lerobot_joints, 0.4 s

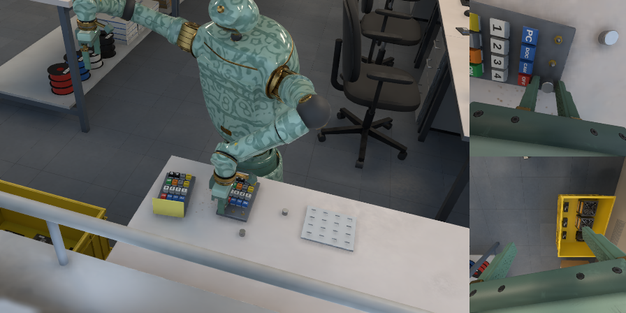R joints 132 80 -91 107 -137 146 -160, 443 -438 994, 0 0 -100, 76 65 0, 110. L joints -39 135 29 119 113 -58 10, 469 281 770, 0 1 -100, 90 44 0, 28. Torso joints 176. Base. Camera 1208 927 1817, -59 -49 -65, -68 73 7
{"right_j1.pos": 132.3, "right_j2.pos": 79.9, "right_j3.pos": -90.5, "right_j4.pos": 107.2, "right_j5.pos": -136.8, "right_j6.pos": 146.4, "right_j7.pos": -159.5, "right_grip.pos": 100, "left_j1.pos": -38.6, "left_j2.pos": 135.3, "left_j3.pos": 29.1, "left_j4.pos": 118.7, "left_j5.pos": 113.4, "left_j6.pos": -58.0, "left_j7.pos": 9.7, "left_grip.pos": 25, "t1.pos": 175.9, "forward.pos": 0.0, "left.pos": 0.0, "turn_left.pos": 0.0}

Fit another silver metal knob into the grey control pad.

{"right_j1.pos": 132.3, "right_j2.pos": 80.0, "right_j3.pos": -90.5, "right_j4.pos": 107.2, "right_j5.pos": -136.8, "right_j6.pos": 146.4, "right_j7.pos": -159.5, "right_grip.pos": 100, "left_j1.pos": -36.3, "left_j2.pos": 135.1, "left_j3.pos": 28.9, "left_j4.pos": 119.6, "left_j5.pos": 115.0, "left_j6.pos": -59.1, "left_j7.pos": 9.7, "left_grip.pos": 25, "t1.pos": 176.2, "forward.pos": -0.2, "left.pos": 0.0, "turn_left.pos": 0.0}
